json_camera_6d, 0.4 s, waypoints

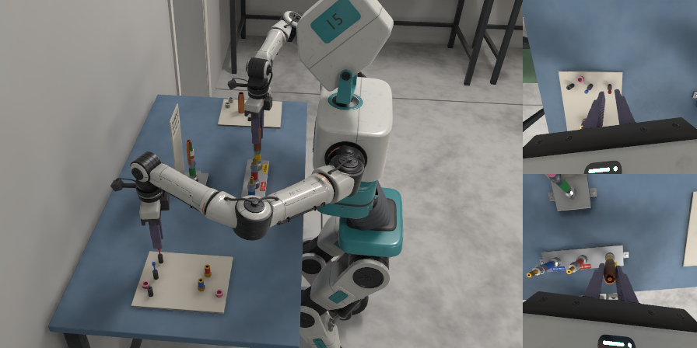R -13 -124 1801, -1 78 62, 31 -59 75, 26. L -289 184 1485, -1 78 62, -8 -62 78, 24. Base. Camera 2008, 1 -78 -62
{"right": {"position": [-0.013, -0.124, 1.801], "rotation": [-0.949, -0.204, 0.240, 0.315, -0.586, 0.746], "gripper": 0.026}, "left": {"position": [-0.289, 0.184, 1.485], "rotation": [-0.997, 0.042, -0.067, -0.079, -0.622, 0.779], "gripper": 0.024}, "base": [0.000, 0.000, 0.000]}

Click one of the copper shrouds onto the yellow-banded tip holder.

{"right": {"position": [-0.013, -0.125, 1.800], "rotation": [-0.949, -0.203, 0.240, 0.314, -0.586, 0.747], "gripper": 0.037}, "left": {"position": [-0.289, 0.184, 1.485], "rotation": [-0.997, 0.037, -0.062, -0.072, -0.620, 0.782], "gripper": 0.024}, "base": [0.000, 0.000, 0.000]}
